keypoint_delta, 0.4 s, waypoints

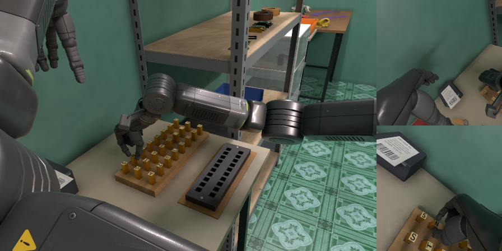R -174 443 597, 0 100 0, -86 0 51, 8, tips 15 31 124, 16 63 126, 6 44 75, -10 40 66, -21 39 60. L -228 150 462, 0 100 0, 73 0 -68, 96, tips 15 12 123, 21 -106 124, 4 -106 125, -13 -107 122, -28 -104 102. Base. Camera 1283, -2 51 86, 100 5 0

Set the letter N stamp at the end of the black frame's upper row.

R500510501493500502506500495t500506500i500493500m500500500r500500500l500500500 L500500500500500500500500500
